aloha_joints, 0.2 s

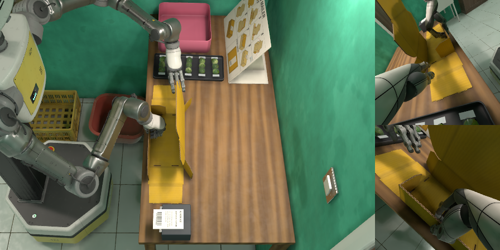R joints 32 14 -52 106 20 -96 55, 530 16 840, -28 -1 -96, 94 20 -28, 0, tips 17 41 133, 25 57 134, 6 55 134, -11 52 131. L joints 36 60 -45 99 87 -61 -41, 598 314 856, -3 9 -100, -28 96 10, 40, tips 30 -105 101, 29 -155 104, 5 -166 110, -19 -156 105. Torso joints 783. Base. Camera 668 -899 2418, 1 52 -85, 100 4 4
[0.630, 1.043, -0.790, 1.724, 1.522, -1.062, -0.708, 0.38, 0.030, -0.105, 0.101, 0.029, -0.155, 0.104, 0.005, -0.166, 0.110, -0.019, -0.156, 0.105, 0.563, 0.247, -0.916, 1.849, 0.347, -1.668, 0.962, 0.00, 0.017, 0.041, 0.133, 0.025, 0.057, 0.134, 0.006, 0.055, 0.134, -0.011, 0.052, 0.131, 0.783, 0.000, 0.000, 0.000]

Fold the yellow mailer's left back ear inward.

[0.703, 0.954, -0.804, 1.504, 1.551, -1.096, -0.841, 0.38, 0.030, -0.105, 0.101, 0.029, -0.155, 0.105, 0.005, -0.166, 0.109, -0.019, -0.156, 0.105, 0.557, 0.248, -0.920, 1.839, 0.350, -1.657, 0.958, 0.00, 0.017, 0.068, 0.121, 0.022, 0.044, 0.129, 0.005, 0.048, 0.130, -0.011, 0.051, 0.130, 0.783, 0.000, 0.000, 0.000]
